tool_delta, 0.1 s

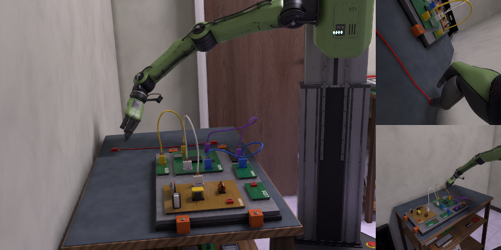R -249 434 1443, -48 88 -6, 12 0 -99, 18, tips 15 24 125, 15 70 125, 6 43 74, -10 40 66. Base. Camera 1271, -1 27 96, 100 5 0

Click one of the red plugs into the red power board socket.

R499499508499495502500t500500500i500500500m500500500r500500500 B500500500
